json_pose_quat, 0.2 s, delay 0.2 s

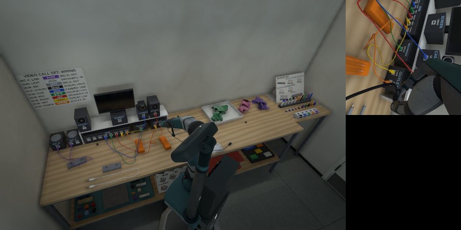R 484 -227 210, 13 -66 -74, 92 36 -16, 8, tips 15 30 124, 16 60 126, 7 45 63. Base. Camera -243 586 1282, 49 -58 -66, -74 -67 3
{"arm": {"position": [0.484, -0.227, 0.210], "rotation": [0.249, 0.501, 0.786, -0.262], "gripper": 0.008, "thumb": [0.015, 0.030, 0.124], "index": [0.016, 0.060, 0.126], "middle": [0.007, 0.045, 0.063]}, "base": [0.000, 0.000, 0.000]}

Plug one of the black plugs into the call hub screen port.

{"arm": {"position": [0.524, -0.129, 0.221], "rotation": [0.279, 0.419, 0.833, -0.229], "gripper": 0.000, "thumb": [0.017, 0.047, 0.119], "index": [0.019, 0.043, 0.119], "middle": [0.007, 0.045, 0.062]}}
